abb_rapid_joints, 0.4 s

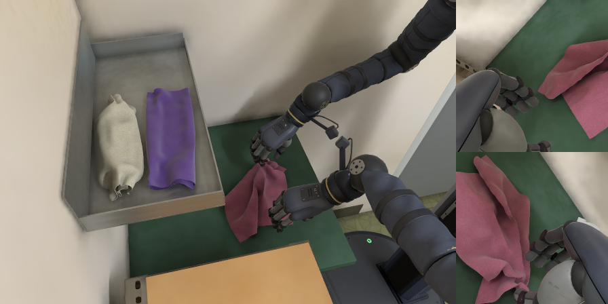R joints -17 27 -6 112 16 -49 1, 425 -277 49, 11 -10 -99, 96 25 8, 37, tips 15 21 124, 21 73 125, 4 73 125, -13 73 122, -28 75 109. L joints 61 14 -103 100 16 -71 87, 458 -60 103, 5 -1 -100, -95 30 -5, 46, tips 15 -16 124, 21 -77 126, 4 -78 126, -13 -78 122, -28 -80 110. Torso joints 916. Camera 713 286 818, -18 -62 -76, -96 28 -1
T_ROB_R: MoveAbsJ [-16.6,26.9,-6.2,112.3,15.9,-49.4,1.1], vmax, fine, tool0;
T_ROB_R: g_MoveTo 36.6;
T_ROB_R: Set_thumb [14.8,21.2,124.3];
T_ROB_R: Set_index [21.0,72.9,125.3];
T_ROB_R: Set_middle [3.8,72.9,125.3];
T_ROB_R: Set_ring [-12.9,73.4,121.7];
T_ROB_R: Set_little [-28.0,75.1,109.5];
T_ROB_L: MoveAbsJ [60.7,14.3,-103.2,100.0,16.1,-70.9,87.5], vmax, fine, tool0;
T_ROB_L: g_MoveTo 46.4;
T_ROB_L: Set_thumb [14.8,-16.0,124.3];
T_ROB_L: Set_index [21.3,-77.2,125.5];
T_ROB_L: Set_middle [3.9,-77.6,125.8];
T_ROB_L: Set_ring [-12.9,-78.4,121.7];
T_ROB_L: Set_little [-27.8,-80.4,109.5];
Set_torso [916.0];

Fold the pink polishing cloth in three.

T_ROB_R: MoveAbsJ [-17.7,24.9,-4.9,115.9,14.6,-53.0,4.1], vmax, fine, tool0;
T_ROB_R: g_MoveTo 43.3;
T_ROB_R: Set_thumb [14.7,18.2,124.3];
T_ROB_R: Set_index [21.0,76.1,125.3];
T_ROB_R: Set_middle [3.8,75.8,125.3];
T_ROB_R: Set_ring [-12.9,76.3,121.7];
T_ROB_R: Set_little [-28.0,78.0,109.5];
T_ROB_L: g_MoveTo 46.6;
T_ROB_L: Set_thumb [15.0,-16.5,124.3];
T_ROB_L: Set_index [21.3,-77.0,125.5];
T_ROB_L: Set_middle [3.9,-77.3,125.7];
T_ROB_L: Set_ring [-12.8,-78.2,121.7];
T_ROB_L: Set_little [-27.7,-79.8,109.5];
